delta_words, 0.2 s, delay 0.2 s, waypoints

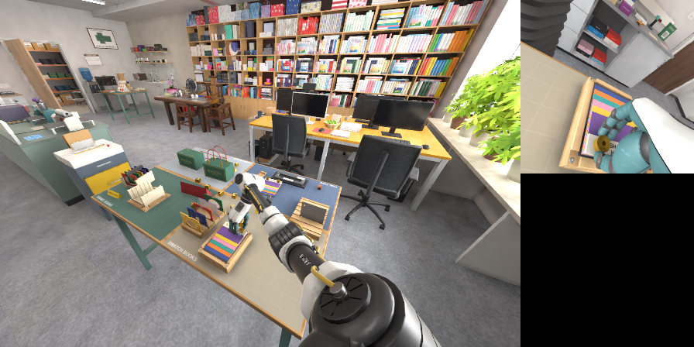R -87 636 525, 0 100 0, -70 0 -71, 21, tips 15 28 124, 24 62 125, 6 66 125, -10 41 66, -21 39 59. Base. Head -46 32. Camera 712, 0 54 84, 100 0 0

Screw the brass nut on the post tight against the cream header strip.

R cw 10 close 15t501509498i499495499m500494499r500500495l501501496 B500500500 E501500
